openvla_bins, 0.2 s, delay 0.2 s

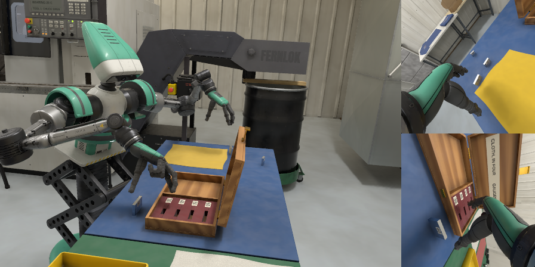R -139 160 943, 5 94 -33, 98 2 21, 96, tips 15 -12 123, 24 105 124, 6 106 125, -10 40 66, -21 39 59. L 81 -59 1508, -5 96 27, -87 -17 47, 96, tips 15 12 123, 21 -106 124, 4 -106 125, -12 -107 122, -28 -104 102. Base. Camera 1344, 5 -96 -27

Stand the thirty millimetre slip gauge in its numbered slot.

117 124 129 158 148 129 255 128 128 128 128 128 128 128 128 128 128 128 128 128 128 128 128 128 128 128 128 128 255 128 128 128 128 128 128 128 128 128 128 128 128 128 128 128 128 128 128
